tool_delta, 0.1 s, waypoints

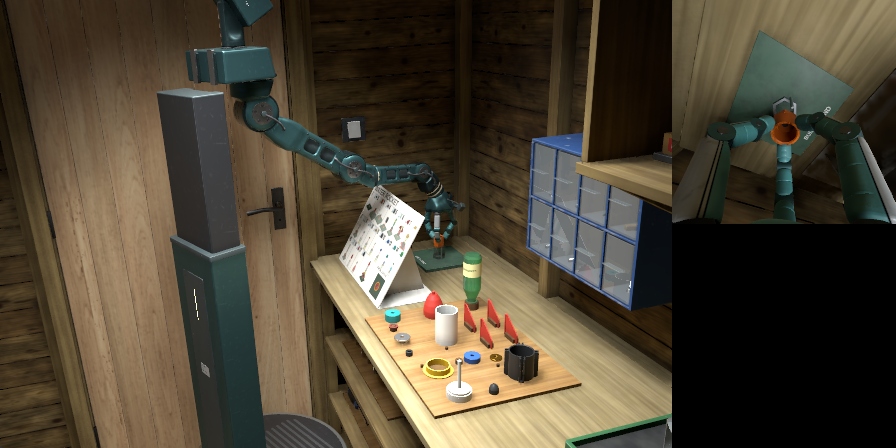R 313 736 1981, 1 100 0, -97 1 -24, 29, tips 0 -21 152, 21 12 152, -20 11 152. Base. Camera 1627, -2 32 95, 100 5 0

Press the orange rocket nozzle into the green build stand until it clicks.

R500499521501500500485t501508497i488492495m511496496 B500500500
